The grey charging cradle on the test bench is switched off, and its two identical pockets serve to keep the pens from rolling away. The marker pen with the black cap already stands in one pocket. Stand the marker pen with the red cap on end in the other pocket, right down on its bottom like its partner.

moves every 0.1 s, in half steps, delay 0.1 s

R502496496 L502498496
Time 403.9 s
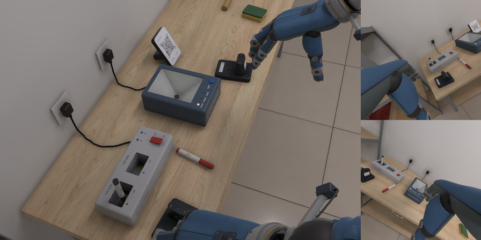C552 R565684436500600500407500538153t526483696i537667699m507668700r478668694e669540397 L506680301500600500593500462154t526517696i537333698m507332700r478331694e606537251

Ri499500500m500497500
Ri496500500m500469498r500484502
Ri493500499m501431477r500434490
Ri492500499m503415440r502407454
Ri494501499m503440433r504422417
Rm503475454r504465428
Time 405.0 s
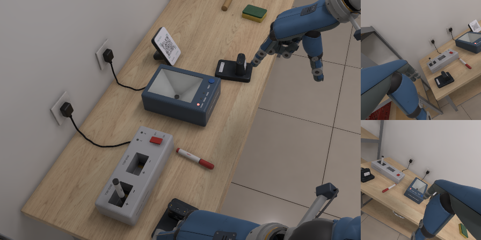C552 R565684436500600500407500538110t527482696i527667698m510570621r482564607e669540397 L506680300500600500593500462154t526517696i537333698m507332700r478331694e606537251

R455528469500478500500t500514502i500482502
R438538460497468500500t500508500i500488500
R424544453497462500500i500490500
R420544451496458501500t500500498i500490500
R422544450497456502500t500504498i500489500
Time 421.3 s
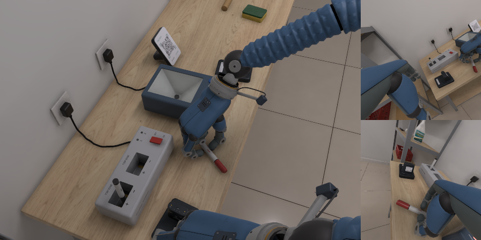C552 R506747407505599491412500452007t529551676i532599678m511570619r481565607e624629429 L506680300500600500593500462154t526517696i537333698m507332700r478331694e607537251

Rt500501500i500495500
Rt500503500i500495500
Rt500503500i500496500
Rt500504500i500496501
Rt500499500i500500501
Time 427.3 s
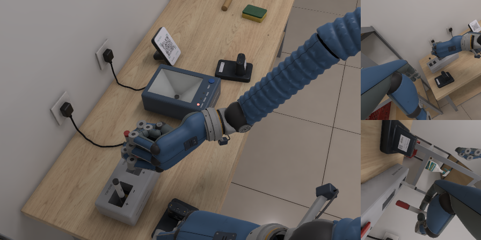C552 R451697386408511538461491408001t530555676i533592679m511571602r481568590e605613399 L506680300500600500593500462154t526517696i537333698m507332700r478331694e607537251

R506550498t501504499i500495498m500501499r500501500
R503560498500500503500
R505568496
R504562499e488578492
R504552499e491572495
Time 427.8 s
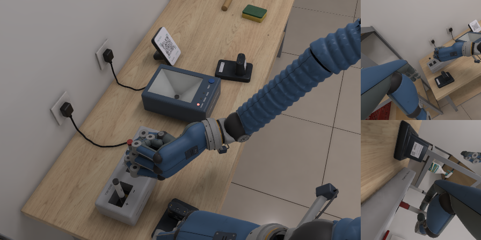C552 R451709386408510537462490408001t530554676i533591679m511572601r481569590e603622398 L506680300500600500593500462154t526517696i537333698m507332700r478331694e607537251

R506540501
R504528499
R504518499
R503514498
R502506499
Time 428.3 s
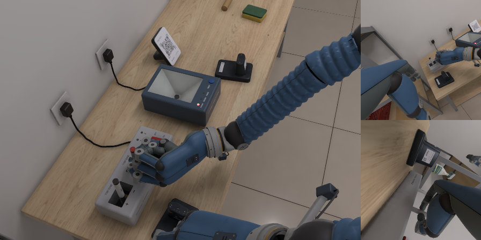C552 R451717386408510538461490408001t530554676i533591679m511572601r481569590e602630398 L506680300500600500593500462154t526517696i537333698m507332700r478331694e607537251

hold
R504498499
hold
hold
hold
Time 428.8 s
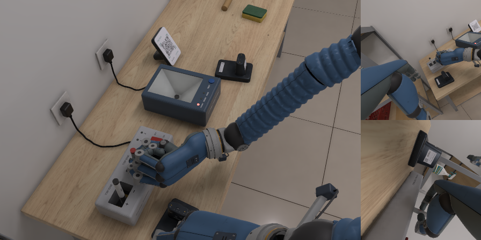C552 R451718386408510538461490408001t530554676i533591679m511572601r481569590e601632397 L506680300500600500593500462154t526517696i537333698m507332700r478331694e607537251

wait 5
R504496499t500502500i500498499
Rt500501500i500499500
Rt500499500i500502500
Rt500497500i499503500
Rt500496499i499504499
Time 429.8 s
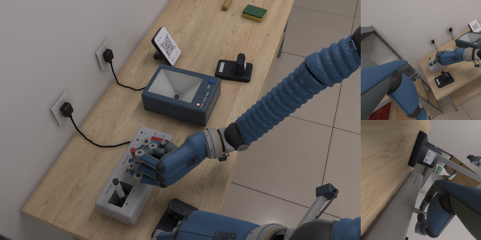C552 R451718386408510538461490408003t529554677i533592679m511572601r481569590e601631397 L506680300500600500593500462154t526517696i537333698m507332700r478331694e607537251

Rt500492499i499509499m500499504r500498504
Rt500490499i498513499m500499509r500498508
Rt500493500m500500509r500498508
Rm500500510r500499509
Rm499499508r500498508
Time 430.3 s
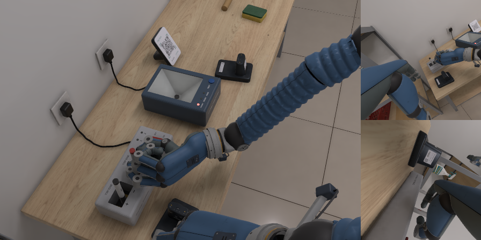C552 R451718386408510538461490408021t529543676i531607678m511572610r481567598e601631397 L506680300500600500593500462154t526517696i537333698m507332700r478331694e607537251

Rm499499507r500498506
Rm500499504r500499503
R511494494r500500502
R525492490m500500501r500500501
R548488480
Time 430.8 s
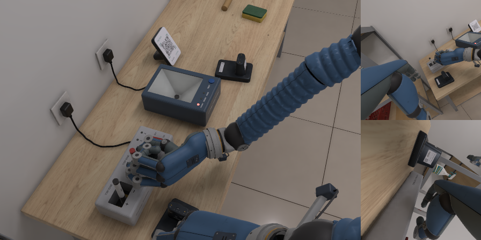C552 R452718385408510538461490408021t529542676i531608678m511570619r481565606e602630398 L506680300500600500593500462154t526517696i537333698m507332700r478331694e607537251

R570480473
R585472466
R591464464e519446524
R588458466
R582454468
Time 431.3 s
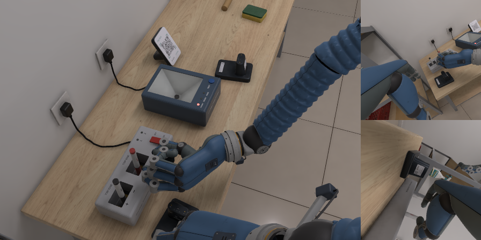C552 R466714380408510538461490408021t529542676i531608678m510570619r481565606e605620401 L506680300500600500593500462154t526517696i537333698m507332700r478331694e607537251

R572454471
R560458476
R542468482
R523480490500500500500
hold
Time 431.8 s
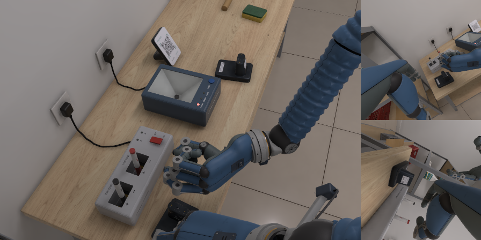C552 R481705374408510538462490408021t529542676i531608678m510570619r481565606e610606405 L506680300500600500593500462154t526517696i537333698m507332700r478331694e607537251

hold
hold
hold
hold
hold
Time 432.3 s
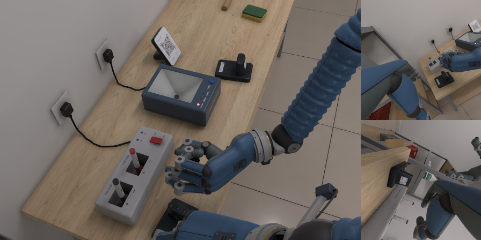C552 R481705374408510538461490408021t529542676i531608678m510570619r481565606e610606405 L506680300500600500593500462154t526517696i537333698m507332700r478331694e607537251

hold
hold
hold
hold
hold
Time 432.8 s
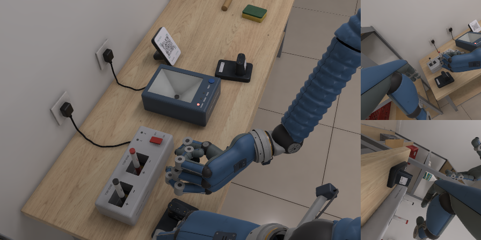C552 R481705374408510538461490408021t529542676i531608678m510570619r481565606e610606405 L506680300500600500593500462154t526517696i537333698m507332700r478331694e607537251

done
